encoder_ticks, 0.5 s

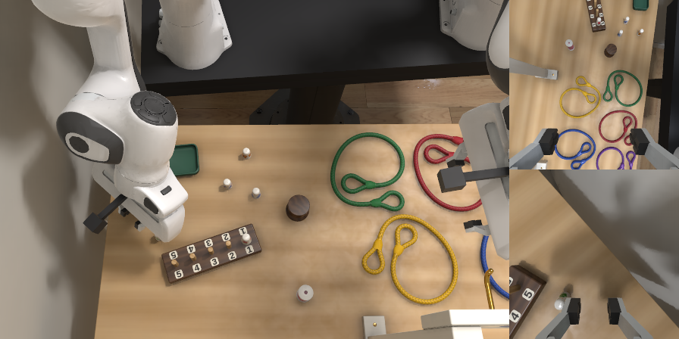R joints -15 14 -6 142 -94 10 -63, 524 -480 841, 32 -32 -89, -71 -71 0, 30. L joints 86 22 -68 107 46 67 94, 597 47 1078, -5 -37 -93, -100 -5 7, 80. Camera 780 -267 1688, -37 3 -93, 8 100 0
1882,2208,1985,3660,984,2162,1328,30,3026,2295,1269,3261,2568,2815,3122,80

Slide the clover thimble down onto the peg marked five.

1896,2226,1999,3641,972,2155,1319,30,3026,2295,1270,3261,2568,2815,3122,80
